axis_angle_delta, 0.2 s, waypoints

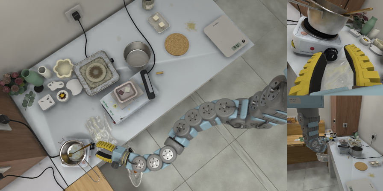R 736 -276 69, 57 -80 -21, -56 -56 61, 40. Base. Camera 550 -170 1128, -14 -17 -98, -80 60 1

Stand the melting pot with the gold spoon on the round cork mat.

position: -0.1 0.8 2.4; rotation: 0.50 -0.50 -0.71 9.7; gripper: 4.0
base: 0.0 0.0 0.0
